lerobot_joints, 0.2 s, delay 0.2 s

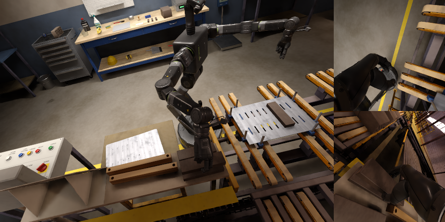R joints 117 85 -111 60 60 -70 26, 358 -801 345, -21 -16 -97, 61 -80 0, 53, tips 15 15 124, 24 83 125, 6 83 125, -10 42 56, -22 42 51. L joints 85 28 -66 49 76 -103 109, 606 234 311, -3 -65 -76, 2 -76 65, 28, tips 15 -26 124, 24 -68 125, 6 -68 125, -10 -40 66, -21 -39 59. Torso joints 379. Base. Camera 504 -1137 1065, -45 55 -70, 87 46 -18
{"right_j1.pos": 117.1, "right_j2.pos": 84.6, "right_j3.pos": -110.8, "right_j4.pos": 59.9, "right_j5.pos": 59.5, "right_j6.pos": -69.6, "right_j7.pos": 26.3, "right_grip.pos": 55, "right_thumb_x.pos": 15.5, "right_thumb_y.pos": 15.4, "right_thumb_z.pos": 124.4, "right_index_x.pos": 24.1, "right_index_y.pos": 83.2, "right_index_z.pos": 125.2, "right_middle_x.pos": 6.2, "right_middle_y.pos": 83.2, "right_middle_z.pos": 125.2, "right_ring_x.pos": -10.3, "right_ring_y.pos": 42.3, "right_ring_z.pos": 55.8, "right_little_x.pos": -21.9, "right_little_y.pos": 41.6, "right_little_z.pos": 51.1, "left_j1.pos": 84.6, "left_j2.pos": 27.6, "left_j3.pos": -66.4, "left_j4.pos": 48.6, "left_j5.pos": 76.2, "left_j6.pos": -103.1, "left_j7.pos": 108.6, "left_grip.pos": 29, "left_thumb_x.pos": 14.6, "left_thumb_y.pos": -25.5, "left_thumb_z.pos": 124.3, "left_index_x.pos": 23.8, "left_index_y.pos": -68.2, "left_index_z.pos": 125.2, "left_middle_x.pos": 6.2, "left_middle_y.pos": -68.2, "left_middle_z.pos": 125.2, "left_ring_x.pos": -9.9, "left_ring_y.pos": -40.2, "left_ring_z.pos": 66.0, "left_little_x.pos": -21.2, "left_little_y.pos": -39.4, "left_little_z.pos": 59.1, "t1.pos": 378.8, "forward.pos": 0.0, "left.pos": 0.0, "turn_left.pos": 0.0}

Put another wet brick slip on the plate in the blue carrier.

{"right_j1.pos": 117.1, "right_j2.pos": 86.2, "right_j3.pos": -110.0, "right_j4.pos": 66.2, "right_j5.pos": 59.0, "right_j6.pos": -70.6, "right_j7.pos": 26.7, "right_grip.pos": 40, "right_thumb_x.pos": 16.1, "right_thumb_y.pos": 35.5, "right_thumb_z.pos": 120.5, "right_index_x.pos": 23.4, "right_index_y.pos": 72.3, "right_index_z.pos": 124.2, "right_middle_x.pos": 5.7, "right_middle_y.pos": 72.4, "right_middle_z.pos": 123.1, "right_ring_x.pos": -10.6, "right_ring_y.pos": 42.6, "right_ring_z.pos": 55.6, "right_little_x.pos": -21.4, "right_little_y.pos": 41.6, "right_little_z.pos": 51.0, "left_j1.pos": 84.6, "left_j2.pos": 27.7, "left_j3.pos": -66.4, "left_j4.pos": 48.7, "left_j5.pos": 76.2, "left_j6.pos": -103.1, "left_j7.pos": 108.5, "left_grip.pos": 29, "left_thumb_x.pos": 14.8, "left_thumb_y.pos": -25.6, "left_thumb_z.pos": 124.3, "left_index_x.pos": 23.5, "left_index_y.pos": -69.0, "left_index_z.pos": 125.2, "left_middle_x.pos": 6.2, "left_middle_y.pos": -67.5, "left_middle_z.pos": 125.2, "left_ring_x.pos": -10.0, "left_ring_y.pos": -40.2, "left_ring_z.pos": 65.6, "left_little_x.pos": -20.9, "left_little_y.pos": -39.5, "left_little_z.pos": 59.1, "t1.pos": 378.9, "forward.pos": 0.2, "left.pos": 0.1, "turn_left.pos": 0.0}
